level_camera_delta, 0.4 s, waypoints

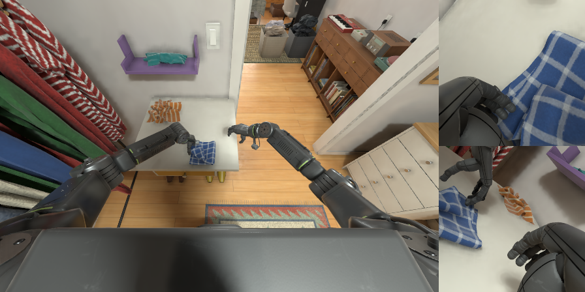R 82 622 446, -22 97 14, -82 -26 52, 57, tips 13 5 104, 17 74 105, 4 74 105, -10 74 102, -23 75 92. L -152 679 416, -4 96 -27, -14 -28 -95, 60, tips 13 -3 105, 18 -75 106, 3 -75 106, -10 -76 102, -24 -77 91. Base. Head 0 57. Camera 1529, 0 84 54, 100 0 0

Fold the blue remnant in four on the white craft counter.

R500500500500500500499t500499500i500500500l500500500 L506500464500501500499t500500500i501500501m500500500r500500500l500500500 B500500500
